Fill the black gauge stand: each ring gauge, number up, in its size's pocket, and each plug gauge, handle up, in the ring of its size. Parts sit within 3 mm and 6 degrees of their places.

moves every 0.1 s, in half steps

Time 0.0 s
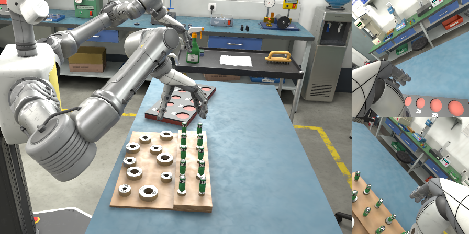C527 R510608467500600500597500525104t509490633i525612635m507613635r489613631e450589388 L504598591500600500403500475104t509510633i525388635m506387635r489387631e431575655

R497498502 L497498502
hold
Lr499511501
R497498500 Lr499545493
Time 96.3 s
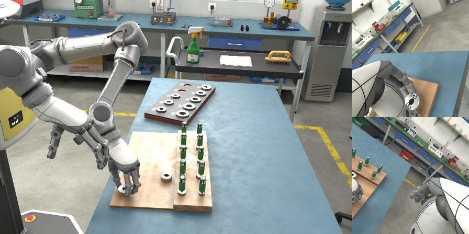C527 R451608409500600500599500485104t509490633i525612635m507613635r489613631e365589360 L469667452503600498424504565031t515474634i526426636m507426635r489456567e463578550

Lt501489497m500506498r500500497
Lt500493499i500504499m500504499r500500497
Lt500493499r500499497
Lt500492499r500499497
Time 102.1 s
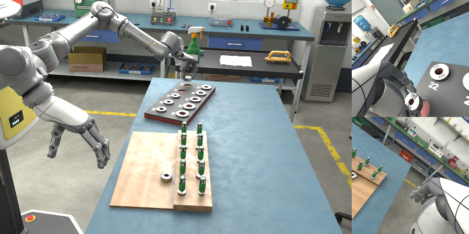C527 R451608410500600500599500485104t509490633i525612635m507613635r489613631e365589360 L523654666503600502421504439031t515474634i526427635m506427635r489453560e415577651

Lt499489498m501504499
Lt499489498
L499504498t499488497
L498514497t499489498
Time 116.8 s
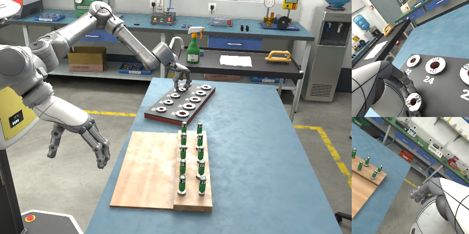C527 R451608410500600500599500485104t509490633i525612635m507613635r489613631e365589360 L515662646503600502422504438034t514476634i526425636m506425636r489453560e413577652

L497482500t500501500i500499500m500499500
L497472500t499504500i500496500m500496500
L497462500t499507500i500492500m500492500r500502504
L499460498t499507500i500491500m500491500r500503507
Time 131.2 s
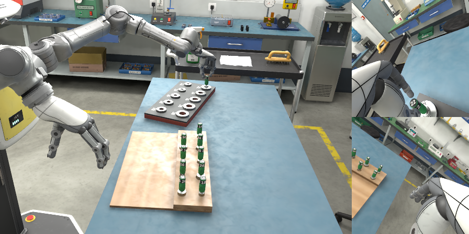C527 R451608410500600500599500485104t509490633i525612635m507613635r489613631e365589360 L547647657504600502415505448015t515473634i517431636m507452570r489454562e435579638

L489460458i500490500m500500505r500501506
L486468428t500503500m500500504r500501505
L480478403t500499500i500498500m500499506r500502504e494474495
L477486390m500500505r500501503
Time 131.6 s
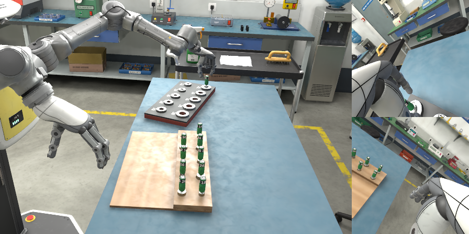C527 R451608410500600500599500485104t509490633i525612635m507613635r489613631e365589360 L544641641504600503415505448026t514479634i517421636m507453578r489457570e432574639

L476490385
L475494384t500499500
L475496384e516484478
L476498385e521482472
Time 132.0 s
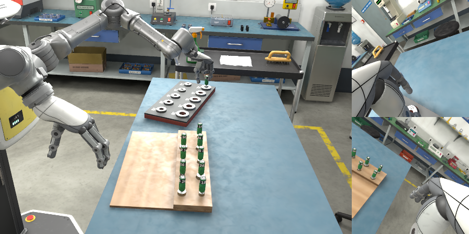C527 R451608410500600500599500485104t509490633i525612635m507613635r489613631e365589360 L539640617505600503415505448025t514478634i517421636m507453580r489457571e433570637

L476498385e526484468
L476500385e531488464
L476500385e533488460
L476500385e536488455
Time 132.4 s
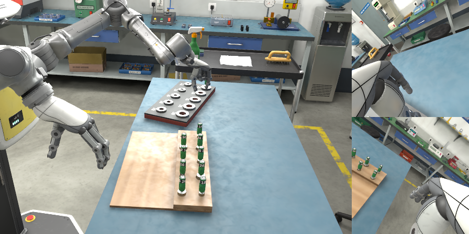C527 R451608409500600500599500485104t509490633i525612635m507613635r489613631e365589360 L534640593504600503415505448025t514478634i517421636m507453580r489457571e438567630

L476498385e537488450
L476498385e538486444
L476498385
L476498388
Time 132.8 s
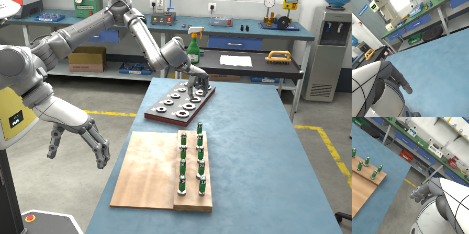C527 R451608409500600500599500485104t509490633i525612635m507613635r489613631e365589360 L530640569504600503415505448025t514478634i516421636m507453580r489457571e445564619

L475500386500502500500e540492430
L476500388e538490424
L478500387e538492417
L476500388e535496416
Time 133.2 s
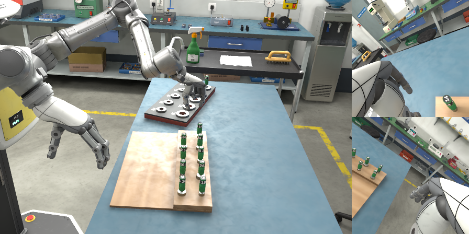C527 R451608409500600500599500485104t509490633i525612635m507613635r489613631e365589360 L525640545504600503414505448025t514478634i516421636m507453580r489457571e452562604

L476500388e532498413
L476500388e529500408
L476500388e526504405
L476504388e522508403
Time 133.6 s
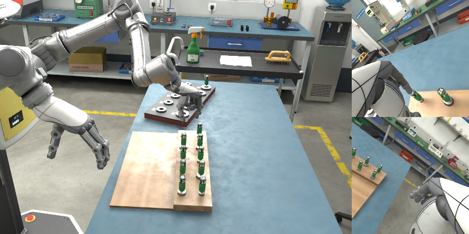C527 R451608409500600500599500485104t509490633i525612635m507613635r489613631e365589360 L520641521504600503414505448025t514478634i516421636m507453580r489457571e458561586

L477504390e518510401
L478506391e513512400
L477508392
L480512410
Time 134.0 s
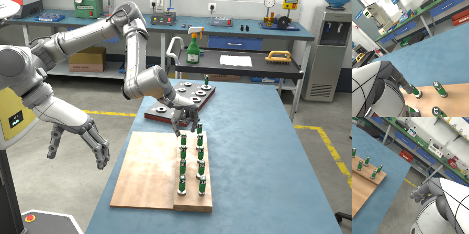C527 R451608409500600500599500485104t509490633i525612635m507613635r489613631e365589360 L515642498504600503414505448025t514478634i517421636m507453580r489457571e460563566

L484514435
L491512464
hold
L498500501
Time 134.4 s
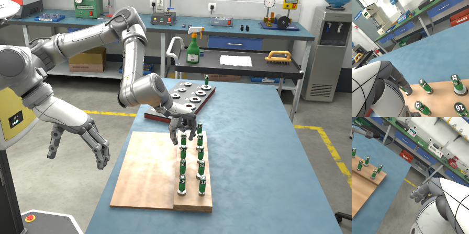C527 R451608409500600500599500485104t509490633i525612635m507613635r489613631e365589360 L514645491504600503414505448025t514478634i517421636m507453580r489457571e461566557

hold
hold
hold
hold
L499498506
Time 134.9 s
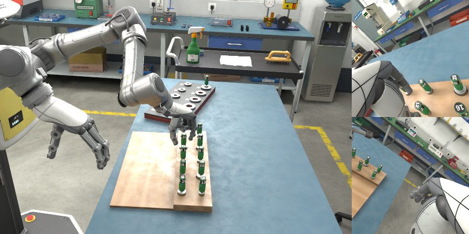C527 R451608409500600500599500485104t509490633i525612635m507613635r489613631e365589360 L514645491504600503414505449025t514478634i517421636m507453580r489457571e461566557

hold
hold
hold
L498512504t500498500i499503500
L499526506t501495500i500506500
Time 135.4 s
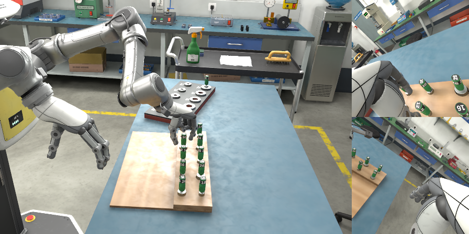C527 R451608409500600500599500485104t509490633i525612635m507613635r489613631e365589360 L514645491504600503414505449024t514478634i516421636m507453580r489457571e461567558

L499534506i500506500
L498534504t501496500i500507500e506518491
L497532502t501496500i500506500
L498526501i500507499
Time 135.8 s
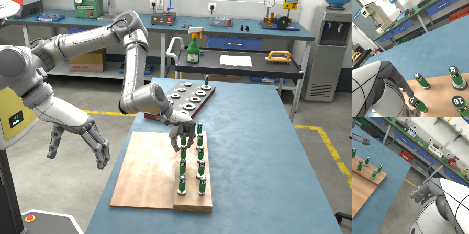C527 R451608409500600500599500485104t509490633i525612635m507613635r489613631e365589360 L514653492504600503414505449014t515472634i516430636m507453580r489457571e462570557

L500520503t501496500i501507499
L500514503t501496500i501506500
Lt501496500
L497502502t500496500i500504500
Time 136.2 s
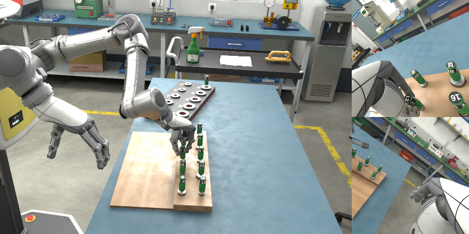C527 R451608409500600500599500485104t509490633i525612635m507613635r489613631e365589360 L514656492504600503414505449007t516468634i517436636m507453580r489457571e463572557

Lt500497499i500505498
Lt501490497i502512496m500500498r500500498
Lt501482494i503518492m500500496r500500497
Lt501481494i503518493r500500497
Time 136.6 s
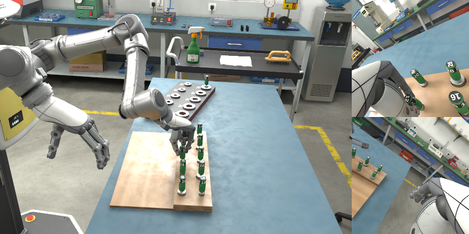C527 R451608409500600500599500485104t509490633i525612635m507613635r489613631e365589360 L514657492504600503414505449005t516467634i517438635m507453578r489457569e463573557

Lt501480494i503519493m500500497r500500497
Lt501480494i503518493m500500497r500500497
Lt501480494m500500497r500500497
Lt501481493m500500497r500499497
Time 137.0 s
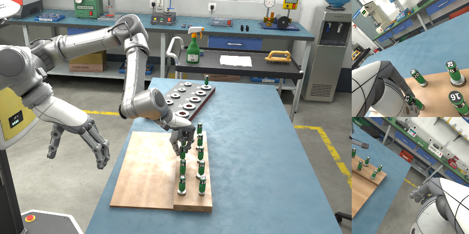C527 R451608409500600500599500485104t509490633i525612635m507613635r489613631e365589360 L514657492504600503414505449005t516466634i517438635m507452574r489456565e463573557

Lt501481493m500500497r500499497
Lt501481494m500500497r500499497
L498496501t501481494m500500497
L498482501t501481494m500500497r500499498
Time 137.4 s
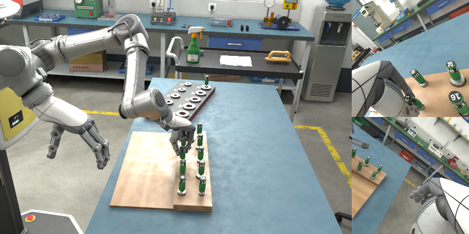C527 R451608409500600500599500485104t509490633i525612635m507613635r489613631e365589360 L514656492504600503414505449005t516466634i517438635m507452570r489455562e463573557

L498466504t501481494m500499498
L496450505t501481494r499498499
L497440510t501481494
L500424527t501481494e484454522
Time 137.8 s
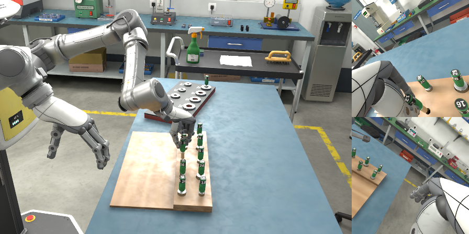C527 R451608409500600500599500485104t509490633i525612635m507613635r489613631e365589360 L514648492504600502414505449005t516466634i517438635m507451568r489453560e462568559

L501416552500498500500t501481494
L502420579t501481494
L502438596500498500500t501481494
L504456609t501481494
